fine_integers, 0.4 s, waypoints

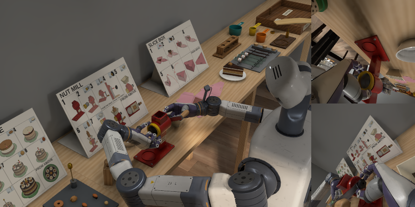R 587 -193 976, 0 100 -1, 100 0 -4, 34, tips 15 22 124, 24 72 126, 6 71 125, -10 40 66, -21 39 59. L 589 -67 975, -1 -100 -1, 67 -1 74, 54, tips 14 -12 124, 24 -80 126, 7 -82 126, -10 -43 56, -22 -42 51. Base. Camera -162 987 1956, 48 -69 -55, -82 -58 1
58695,-19342,97608,-12365,-11863,-11688,3416,1501,2232,12444,2379,7168,12553,631,7128,12493,-968,4043,6600,-2137,3920,5929,58888,-6711,97479,15081,5741,-5786,5383,1418,-1215,12441,2446,-8036,12552,662,-8159,12582,-1031,-4309,5614,-2185,-4182,5096,0,0,0

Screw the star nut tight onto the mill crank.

58698,-19488,97378,-10319,-14546,-14642,3418,1518,2242,12446,2377,7208,12552,632,7134,12490,-973,4048,6515,-2100,3858,5854,58925,-6854,97411,14017,8745,-8777,3867,1767,-4391,11745,2251,-6436,12332,638,-6396,12155,-1045,-4337,5598,-2130,-4133,5149,-11,-20,-2
